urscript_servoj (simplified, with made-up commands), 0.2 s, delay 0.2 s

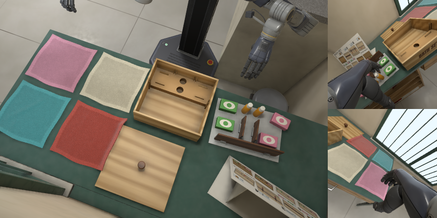R joints -7 105 75 98 -69 -102 -87, 439 -431 243, 0 0 -100, 100 0 0, 62, tips 15 8 125, 21 85 125, 4 86 125, -12 86 122, -28 89 109. L joints 89 72 -55 127 76 -96 27, 368 328 198, 0 0 -100, -100 0 0, 96, tips 15 12 123, 21 -106 124, 4 -106 125, -13 -107 122, -28 -104 102. Torso joints 512. Base. Camera 1059 176 1130, -35 -9 -93, -40 91 7
right: servoj([-0.1254, 1.8268, 1.3127, 1.7141, -1.2064, -1.7858, -1.5098])
right: rq_move(90)
right: set_thumb([0.015, 0.008, 0.125])
right: set_index([0.021, 0.085, 0.125])
right: set_middle([0.004, 0.086, 0.125])
right: set_ring([-0.012, 0.086, 0.122])
right: set_little([-0.028, 0.089, 0.109])
left: servoj([1.5520, 1.2631, -0.9557, 2.2146, 1.3334, -1.6790, 0.4641])
left: rq_move(0)
left: set_thumb([0.015, 0.012, 0.123])
left: set_index([0.021, -0.106, 0.124])
left: set_middle([0.004, -0.106, 0.125])
left: set_ring([-0.013, -0.107, 0.122])
left: set_little([-0.028, -0.104, 0.102])
set_torso([0.512])
set_base([0.000, 0.000, 0.0000])

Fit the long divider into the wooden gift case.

right: servoj([-0.1330, 1.8220, 1.3136, 1.7070, -1.2045, -1.7770, -1.4977])
right: rq_move(89)
right: set_index([0.021, 0.085, 0.126])
right: set_little([-0.028, 0.090, 0.109])
left: servoj([1.5450, 1.2609, -0.9660, 2.2016, 1.3235, -1.6734, 0.4583])
set_base([0.023, 0.010, -0.0001])
